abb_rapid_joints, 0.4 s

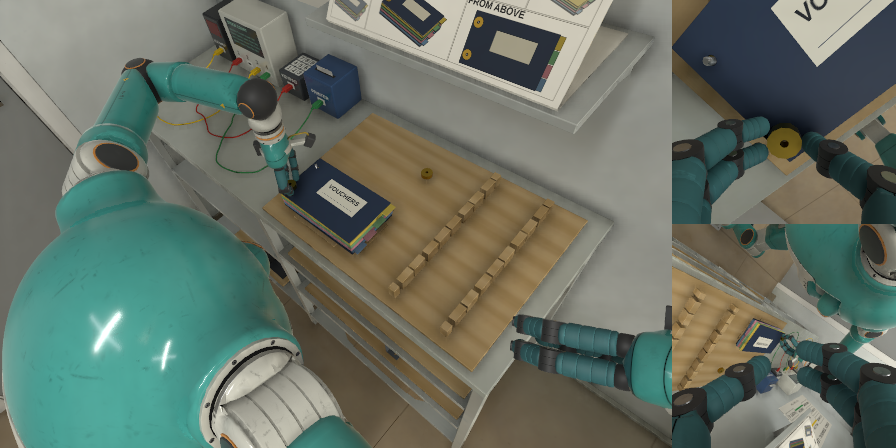R joints 2 88 58 100 -28 110 84, 287 -369 363, -14 79 -60, -65 38 66, 19, tips 0 -19 145, 12 18 146, -12 18 147. L joints 70 75 -45 136 -96 95 -57, 363 222 76, 0 0 -100, -67 -74 0, 24, tips 0 22 145, 12 -19 146, -12 -20 146. Torso joints 401. Base. Camera 94 -389 786, 30 51 -81, 72 -67 -16
T_ROB_R: MoveAbsJ [2.0,87.5,57.6,99.9,-27.6,110.1,84.4], vmax, fine, tool0;
T_ROB_R: g_MoveTo 19.4;
T_ROB_R: Set_thumb [0.0,-18.9,145.2];
T_ROB_R: Set_index [11.5,17.7,146.3];
T_ROB_R: Set_middle [-11.5,17.6,146.8];
T_ROB_L: MoveAbsJ [70.2,75.1,-44.5,136.0,-96.4,94.6,-56.8], vmax, fine, tool0;
T_ROB_L: g_MoveTo 24.4;
T_ROB_L: Set_thumb [0.0,22.2,144.7];
T_ROB_L: Set_index [11.5,-19.1,145.5];
T_ROB_L: Set_middle [-11.5,-19.6,145.9];
Set_torso [401.2];
Set_base [0.0,0.0,0.0];

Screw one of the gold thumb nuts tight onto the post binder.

T_ROB_R: MoveAbsJ [2.0,87.5,57.5,99.9,-27.6,110.0,84.4], vmax, fine, tool0;
T_ROB_R: g_MoveTo 19.5;
T_ROB_R: Set_thumb [0.0,-19.8,145.7];
T_ROB_R: Set_index [11.5,17.4,146.3];
T_ROB_R: Set_middle [-11.5,17.5,146.8];
T_ROB_L: MoveAbsJ [69.3,74.3,-43.5,136.0,-96.8,95.6,-4.4], vmax, fine, tool0;
T_ROB_L: g_MoveTo 25.7;
T_ROB_L: Set_thumb [0.0,21.4,145.3];
T_ROB_L: Set_index [11.5,-21.1,146.5];
T_ROB_L: Set_middle [-11.5,-21.1,147.0];
Set_base [0.0,0.1,0.0];
